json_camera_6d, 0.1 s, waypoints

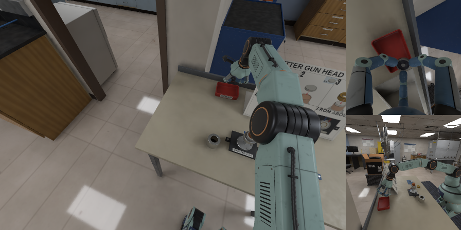R 331 -199 772, 7 21 98, 92 -40 2, 27, tips 0 -22 132, 18 11 132, -18 10 132. Base. Camera 638, 0 -56 -83
{"arm": {"position": [0.331, -0.199, 0.772], "rotation": [-0.396, -0.892, 0.220, 0.916, -0.401, 0.020], "gripper": 0.027, "thumb": [0.000, -0.022, 0.132], "index": [0.018, 0.011, 0.132], "middle": [-0.018, 0.010, 0.132]}, "base": [0.000, 0.000, 0.000]}

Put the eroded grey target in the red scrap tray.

{"arm": {"position": [0.334, -0.196, 0.797], "rotation": [-0.370, -0.908, 0.196, 0.926, -0.378, -0.007], "gripper": 0.012, "thumb": [0.000, -0.019, 0.131], "index": [0.014, 0.008, 0.130], "middle": [-0.014, 0.008, 0.130]}, "base": [0.000, 0.000, 0.000]}
